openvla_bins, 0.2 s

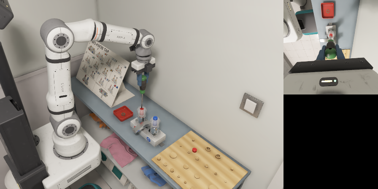R 5 -61 1226, -3 80 60, 75 -38 54, 31. Base. Camera 1873, 2 -79 -62

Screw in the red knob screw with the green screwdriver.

128 131 130 129 127 125 50 128 128 128
